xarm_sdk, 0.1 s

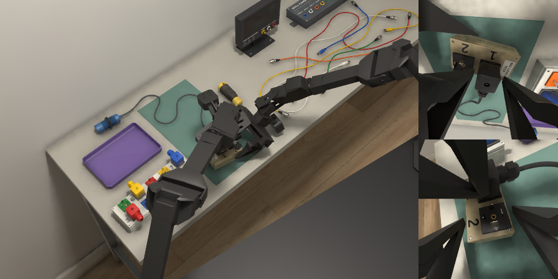R 436 1 27, 2 74 -67, 100 -4 -1, 66. L 443 41 66, 27 0 -96, 3 100 1, 40. Camera -263 434 1176, 53 -27 -80, -52 -85 -6
right.set_servo_cartesian([435.8, 1.4, 26.9, -179.3, -48.1, 87.5])
right.set_gripper_position(850)
left.set_servo_cartesian([442.6, 40.6, 65.9, 179.5, 15.4, 178.0])
left.set_gripper_position(515)

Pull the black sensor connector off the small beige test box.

right.set_servo_cartesian([435.5, 7.0, 21.9, -179.4, -48.1, 87.4])
left.set_servo_cartesian([444.6, 41.8, 59.6, 179.2, 15.3, 178.0])
